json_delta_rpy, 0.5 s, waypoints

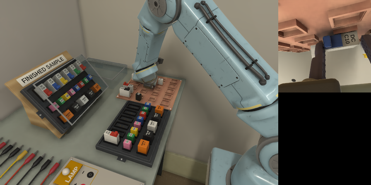R 477 -371 882, 0 -64 -77, 100 -1 1, 51. Base. Camera 265 350 1351, 30 -77 -57, -93 -37 1

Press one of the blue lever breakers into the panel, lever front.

{"arm": {"position": {"x": -0.1, "y": 0.0, "z": 0.1}, "grip": 0.52}}
